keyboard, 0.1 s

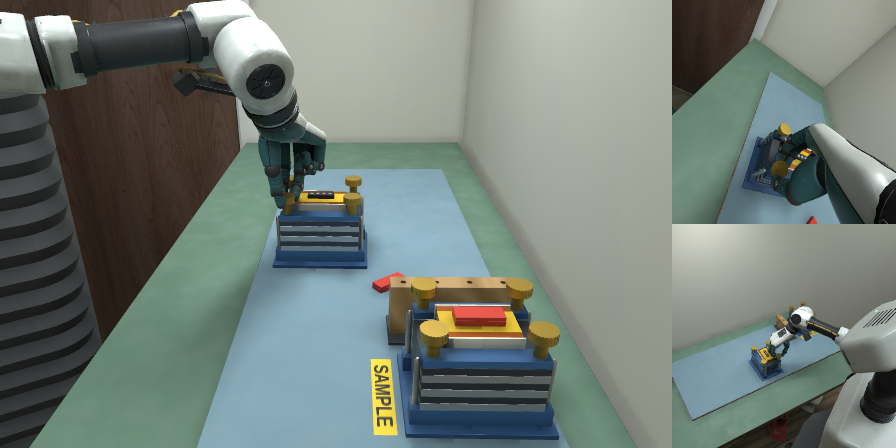R -75 277 715, 0 100 0, 29 0 96, 16, tips 15 31 124, 25 62 125, 7 62 126, -10 40 63, -21 39 56. Base. Camera 398, -1 41 91, 100 1 0

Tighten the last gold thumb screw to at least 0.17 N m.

> x15 ring 0 0 -2 little -1 0 -1
